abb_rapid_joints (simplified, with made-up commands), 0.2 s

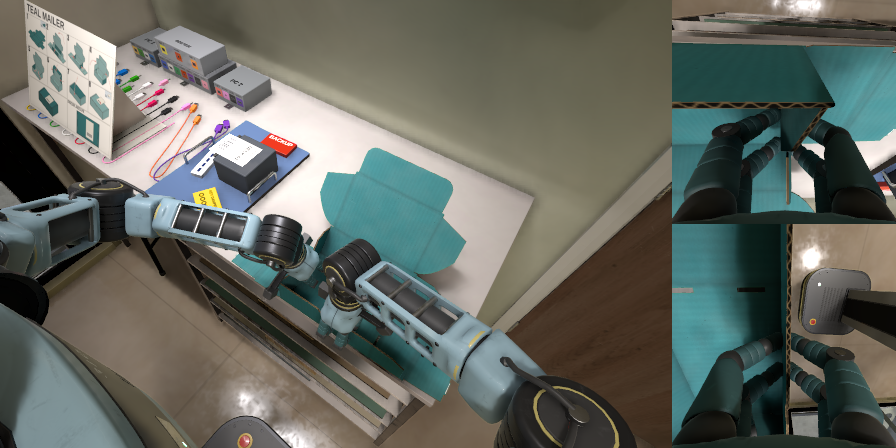R joints 81 20 -105 97 -97 74 74, 400 -23 909, -7 -1 -100, -99 -8 7, 0, tips 19 -6 129, 19 7 129, -19 7 129, -19 -6 129. L joints 44 36 -69 110 -147 89 161, 463 121 902, 34 6 -94, -9 100 3, 3, tips 18 8 131, 19 -11 131, -19 -7 131, -19 7 132. Torso joints 784. Base. Camera 177 -160 1591, 49 36 -80, 62 -78 3
T_ROB_R: MoveAbsJ [80.7,19.7,-104.9,96.6,-97.5,74.3,74.1], v10, fine, tool0;
T_ROB_R: g_MoveTo 0.0;
T_ROB_R: Set_thumb [18.8,-5.7,128.8];
T_ROB_R: Set_index [18.6,6.8,129.0];
T_ROB_R: Set_middle [-18.6,6.7,128.8];
T_ROB_R: Set_ring [-18.6,-5.7,128.9];
T_ROB_L: MoveAbsJ [43.6,35.9,-68.9,110.3,-146.7,88.8,160.6], v10, fine, tool0;
T_ROB_L: g_MoveTo 2.9;
T_ROB_L: Set_thumb [18.4,8.4,131.3];
T_ROB_L: Set_index [18.6,-10.7,131.2];
T_ROB_L: Set_middle [-18.6,-7.3,131.3];
T_ROB_L: Set_ring [-18.6,6.6,131.7];
Set_torso [784.4];
Set_base [0.0,0.0,0.0];

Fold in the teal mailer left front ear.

T_ROB_R: MoveAbsJ [80.7,19.6,-104.9,96.5,-97.4,74.4,74.0], v10, fine, tool0;
T_ROB_R: Set_thumb [18.8,14.4,116.7];
T_ROB_R: Set_index [18.6,-25.7,104.5];
T_ROB_R: Set_middle [-18.6,-25.8,104.5];
T_ROB_R: Set_ring [-18.6,26.3,104.8];
T_ROB_L: MoveAbsJ [43.6,36.0,-68.9,110.5,-146.6,89.0,160.7], v10, fine, tool0;
T_ROB_L: g_MoveTo 0.0;
T_ROB_L: Set_thumb [18.4,-0.3,128.2];
T_ROB_L: Set_index [18.6,1.0,126.7];
T_ROB_L: Set_middle [-18.6,1.2,126.7];
T_ROB_L: Set_ring [-18.6,-2.9,126.1];
Set_base [0.0,-0.1,0.0];
